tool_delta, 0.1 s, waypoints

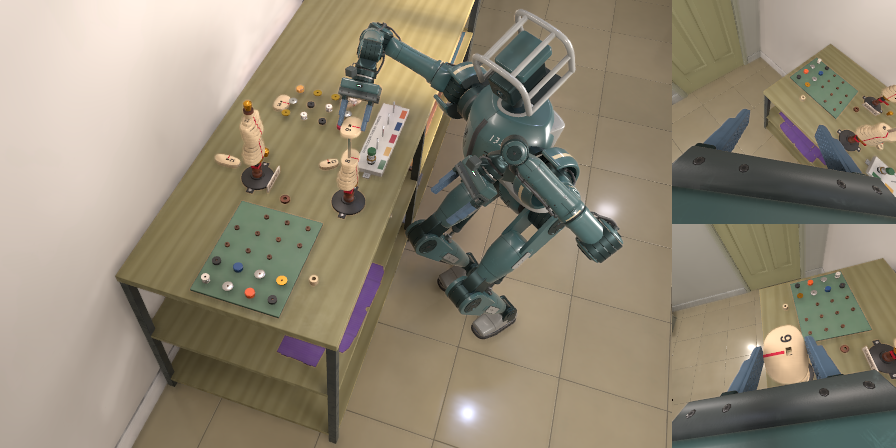R 43 1246 1358, -24 68 -69, -94 0 33, 57. L 260 1188 1012, -70 68 -20, -27 0 96, 91. Base. Camera 1585, 0 78 62, 100 0 0

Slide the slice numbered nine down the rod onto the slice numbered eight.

R493500506500500500490 L500500500500500499500 B500500500
